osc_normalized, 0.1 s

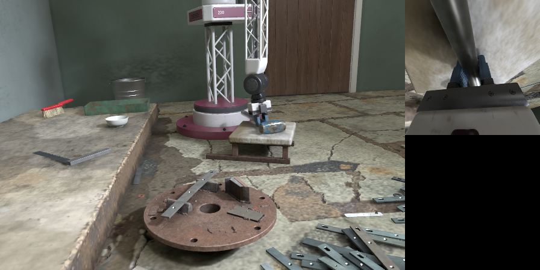R 515 3 23, 9 10 -99, 6 99 10, 25. Camera 1885 -723 404, -92 29 -27, 31 95 -5

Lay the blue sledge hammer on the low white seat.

[0.000, 0.000, 0.000, 0.000, 0.000, 0.000, 0.55]
